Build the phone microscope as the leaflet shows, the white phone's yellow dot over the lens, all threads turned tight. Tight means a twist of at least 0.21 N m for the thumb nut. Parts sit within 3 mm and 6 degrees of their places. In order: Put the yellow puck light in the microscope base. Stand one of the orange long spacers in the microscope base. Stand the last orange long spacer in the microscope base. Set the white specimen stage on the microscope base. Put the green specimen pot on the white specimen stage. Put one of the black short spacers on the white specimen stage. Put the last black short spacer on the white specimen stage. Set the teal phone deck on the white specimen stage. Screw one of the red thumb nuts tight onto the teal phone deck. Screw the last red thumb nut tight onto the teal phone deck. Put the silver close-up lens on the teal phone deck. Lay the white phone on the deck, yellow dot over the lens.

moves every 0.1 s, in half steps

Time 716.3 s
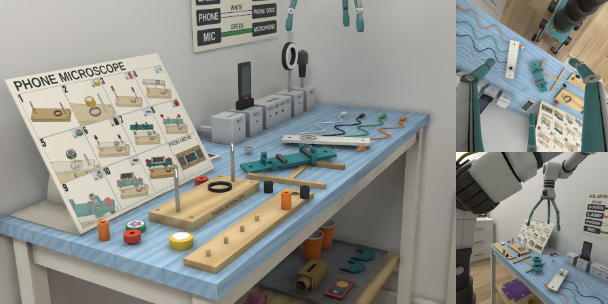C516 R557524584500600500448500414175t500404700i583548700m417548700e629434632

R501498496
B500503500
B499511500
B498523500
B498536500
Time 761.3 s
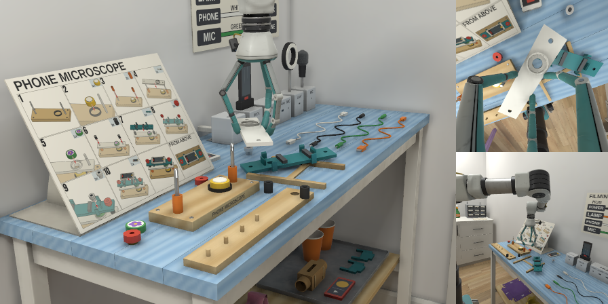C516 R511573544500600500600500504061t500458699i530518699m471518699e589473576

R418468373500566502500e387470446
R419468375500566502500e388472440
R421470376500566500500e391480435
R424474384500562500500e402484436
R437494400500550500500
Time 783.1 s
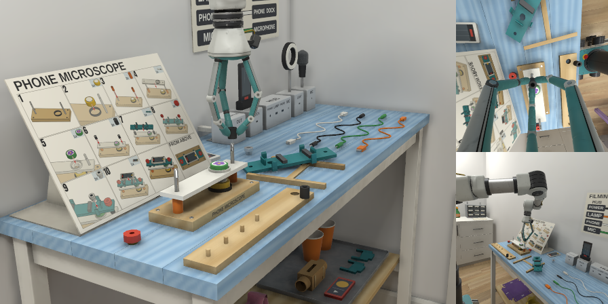C516 R499571534501600498532498405013t500489699i512507699m488507699e575470569

hold
hold
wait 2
R499506496502500500500i485494495m514494495
R499512496
R499514496
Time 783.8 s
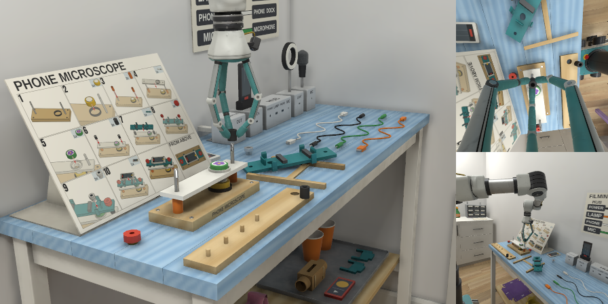C516 R499572534501600498532498405013t500489699i512507699m488507699e575471569

R499514496502500500500
R501512496
R501514496
R502518498
R502526498
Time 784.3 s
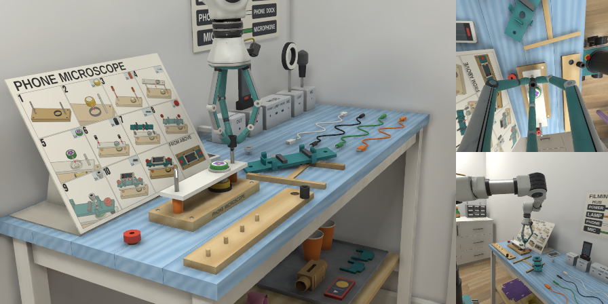C516 R499576533501600499532499405013t500489699i512507699m488507699e574472569

R500534498
R499540496e494518499
R499536496
R502528498
R502518498
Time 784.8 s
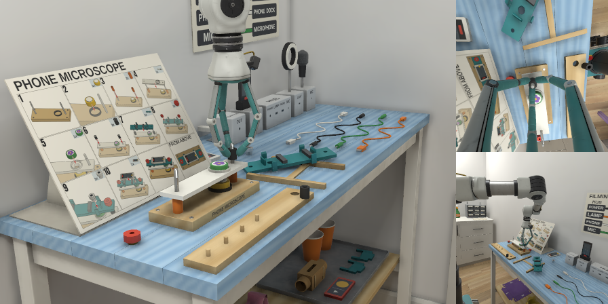C516 R499582534501600499532499405013t500489699i512507699m488507699e572475569

R502514498
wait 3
Rt500506498i488495496m511495496
Rt500502500i496498499m504498499
Rt500499500i501500500m499500500
Rt500499500i501501500m499501500
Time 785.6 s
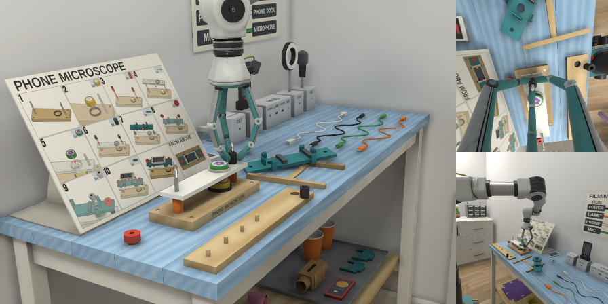C516 R499584534501600499532499405016t500487699i513507700m487508699e572476569

Rt500498500i502501500m499501500
Rt500498500i502501500m498501500
Rt500496500i503502500m497502500
Rt500496500m498501500
hold
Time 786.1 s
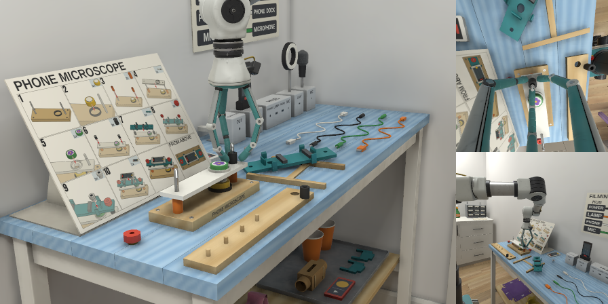C516 R499585534501600499532499405024t500482699i517510700m484510699e572476569

Rt500498500
hold
Rm499500500
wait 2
R501480496
R503460495t500496500i503501500m498502500
R518438487i503502500m497502500
R537432474
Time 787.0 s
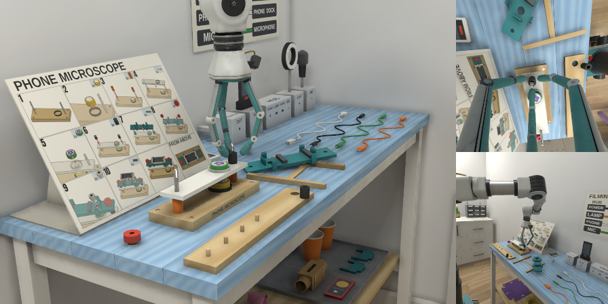C516 R499580533501600499532499405031t500478699i519511700m481511699e573474569

R566450456
R592474442
R609498431500500500500e547480517
R618510426
R618514426500500500500
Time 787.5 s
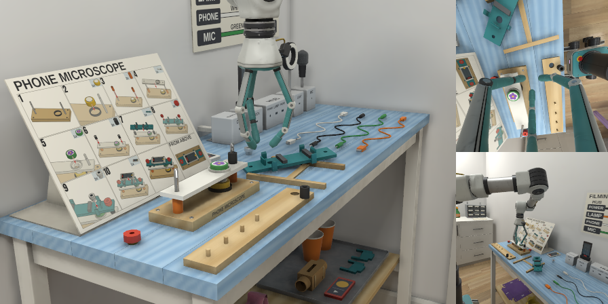C516 R515575523500600500532500405033t500477699i520512700m480512699e581469572

R613516429500500500500
R594528440
R572540453
R544544469
R524540482
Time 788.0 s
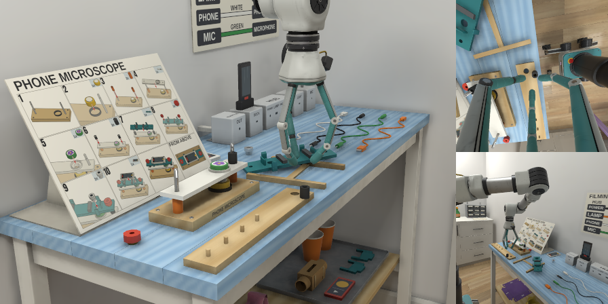C516 R532581513500600500532500405033t500477699i520512700m480512699e584470573

R509528493
R503516495
R500508498
hold
hold
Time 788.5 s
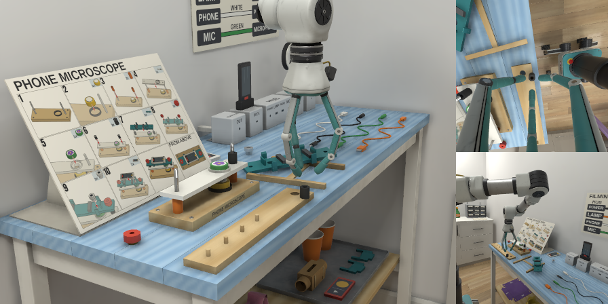C516 R534585512500600500532500405033t500477699i520512700m480512699e583472573

hold
hold
R501514496e498504498
R499532496
R500546498
R500550498
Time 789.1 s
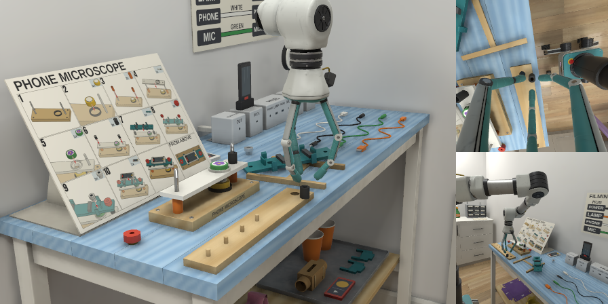C516 R533589512500600500532499405033t500477699i520512700m480512699e581474573

R502542498
R500532498
R502520498
hold
hold
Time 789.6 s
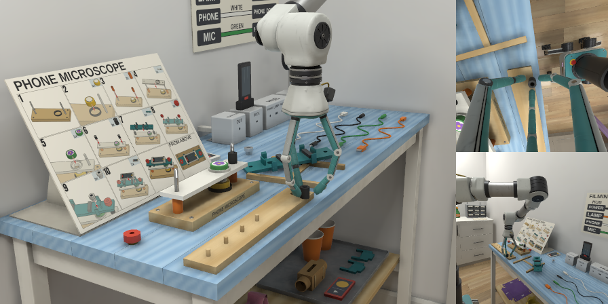C516 R533596512500600500532499405033t500477699i520512700m480512699e580477573

Rt500502500i497498500m502499500
Rt500504500i495497500m504497500
Rt500504500
Rt500504500i495497500m504498500
Rt500504500i495497500m504498500
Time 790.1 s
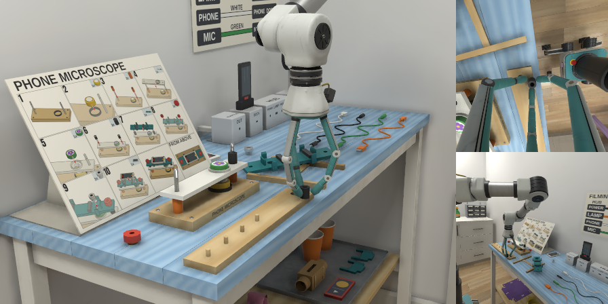C516 R533596512500600500532499405023t500482699i515508700m484509699e580478573

Rt500504500i495497500m504498500
Rt500504500i495497500m504498500
Rt500501500i499500500m500499500
Rt500503499i494497498m505497498
Rt500507497i489494495m511494496
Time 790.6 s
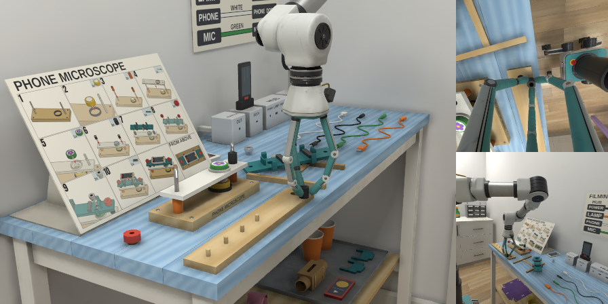C516 R534596512500600500532499405017t500485700i511507700m486508700e580478573

Rt500511496i485491493m515492494
Ri486492494
Rt500509497i487492495
Ri488492495
hold
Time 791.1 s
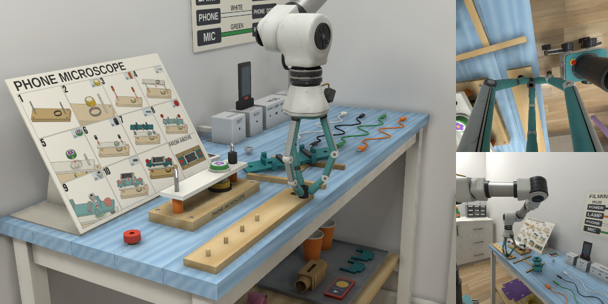C516 R533596512500600500532499405013t500486699i509506699m488507699e580478573

hold
R491484495
R478468491
R451458481
R425454473e456478476
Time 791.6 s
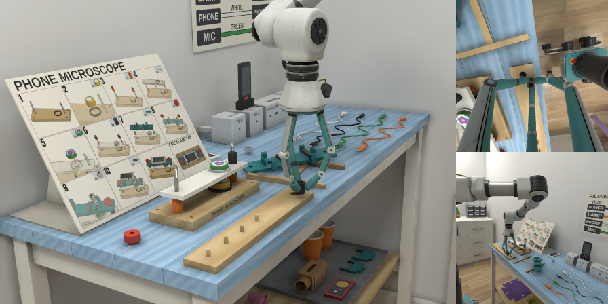C516 R531592511500600499532499405013t500486699i509506699m488507699e578476572

R400454464500500502500e436478463
R383450459e424482453
R374450454
R372448454
R370448455
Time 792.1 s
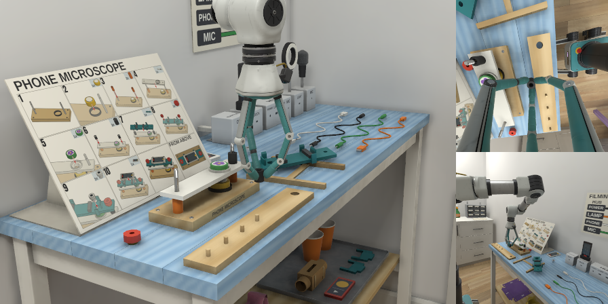C516 R509584504500600500532500405013t500486699i509506699m488507699e564473563

R372448454
R372448454498500502500
R376450456
R389454460
R406462463
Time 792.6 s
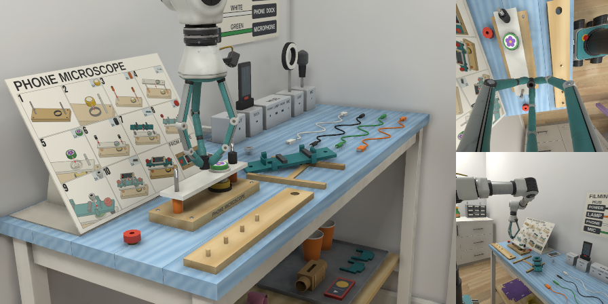C516 R485574496500600499532499405013t500486699i509506699m488507699e550473551

R429470472
R450478479
R470490488
R487500494
R495504497500500502500
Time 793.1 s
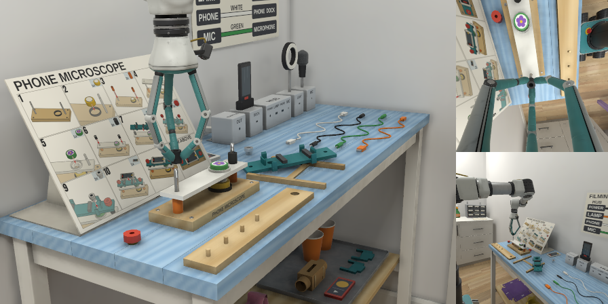C516 R474571493499600499532499405013t500486699i509506699m488507699e544473544

R500504498
hold
Rm514491494
hold
hold
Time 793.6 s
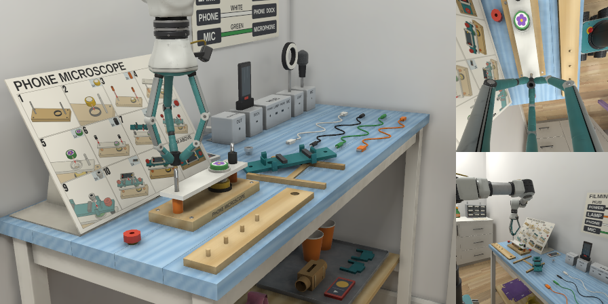C516 R474572493499600499532499405013t500486699i509506699m488507699e544473544

R500506498
R499512496
R499514496
R499514496
R500512498
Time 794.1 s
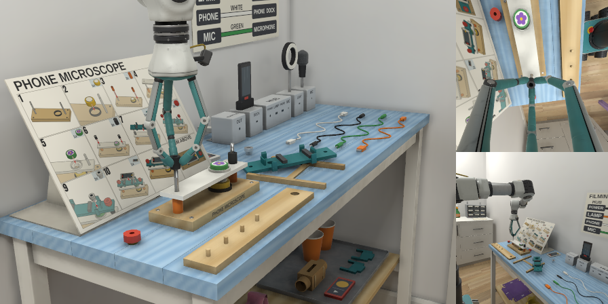C516 R474574493499600499532499405013t500486699i509505699m488507699e544475544

R500514498
R500520498
R501528496
R501536496
R502538498
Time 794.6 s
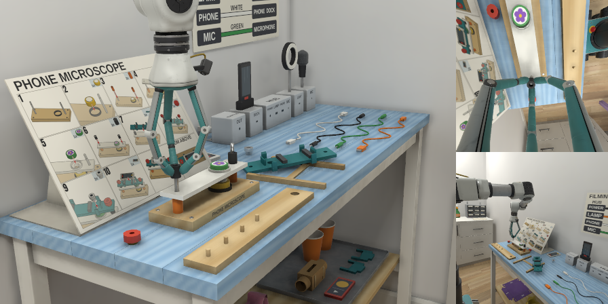C516 R474578493499600499532499405013t500486699i509505699m488507699e543477544

R500534498
R500528498i489492496
R500520498
R500514498
hold
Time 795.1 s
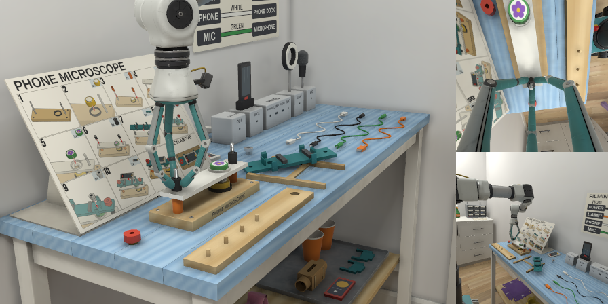C516 R474584493499600499532499405014t500486699i510505699m488507699e542481543

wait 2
Rt500507498i491495496m510493496
Rt500502499i497498499m503498499
Rt500499500i501500500m499500500
Rt500499500i501500500m499501500
Rt500498500i502501500m499501500
Rt500498500i502501500m498501500
Rt500496500i503502500m497502500
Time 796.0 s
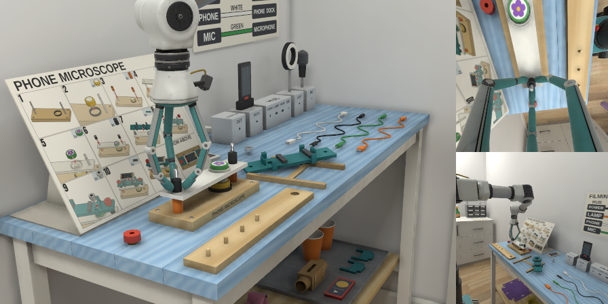C516 R474585493499600499532499405020t500483699i513507700m485509699e542481543

R501498496t500498500i504503500m498501500
Rt500498500i504503500m498501500
Rt500499501
hold
R502498498
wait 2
R502478498
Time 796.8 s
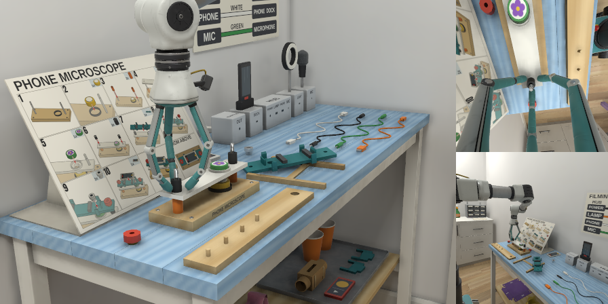C516 R474585493499600499532499405027t500480700i518510700m483510699e542481543

R502456500
R509426509e514458514
R520410525t500497500i502501500m497501500e528442526
R538420555502500498500t500492500i507504500m493504500e547446546
R559442584504500497500t500487500i511507500m488507500
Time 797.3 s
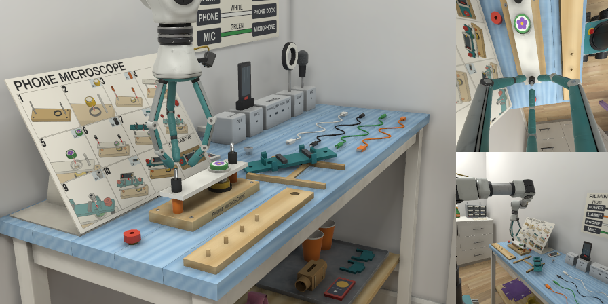C516 R476573496498600499532500405034t500476700i520511700m480511699e546473547

R574472606506500497500t500484500i514509500m486508500
R582490617506500497500t500483500i515509500m485509500
R585500621506500497500t500483500i515509500m485509500
R587504621505502495500t500487500i512507500m488507500
R585506621
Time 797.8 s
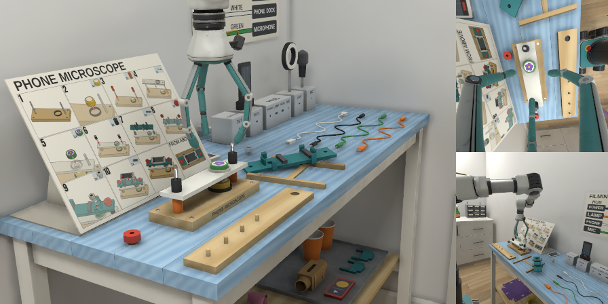C516 R490570516500600502532502405082t500452700i540524700m459523699e563469562

R585506621505502495500
R587506621506500497500
R587506621506500497500
R587506621506500497500e606500545
R585508621506502497500e605500539
